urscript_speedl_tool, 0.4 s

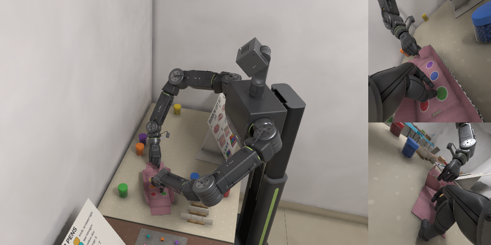R -60 1332 1425, 2 99 -15, 15 -15 -98, 30, tips 13 10 91, 13 68 91, 5 37 63, -8 34 56, -18 33 50. L -33 1321 1241, 0 100 0, 24 0 -97, 1, tips 13 -29 104, 13 -48 105, 6 -37 62, -8 -34 56, -18 -33 50. Base. Camera 1335, 4 59 81, 100 -6 0

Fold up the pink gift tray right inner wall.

speedl(in_tool([0.001, 0.027, -0.040, 0.00, 0.00, 0.00]), a=5) # right
rq_move(167) # right
set_thumb([0.000, 0.003, 0.000]) # right
set_index([0.000, 0.000, 0.000]) # right
set_middle([0.000, 0.000, 0.000]) # right
set_ring([0.000, 0.000, 0.000]) # right
set_little([0.000, 0.000, 0.000]) # right
speedl(in_tool([0.000, -0.001, 0.000, 0.00, 0.00, 0.00]), a=5) # left
rq_move(243) # left
set_thumb([0.000, -0.003, 0.000]) # left
set_index([0.000, -0.003, 0.002]) # left
set_middle([0.000, 0.000, 0.000]) # left
set_ring([0.000, 0.000, 0.000]) # left
set_little([0.000, 0.000, 0.000]) # left
set_base([0.000, 0.000, 0.000])
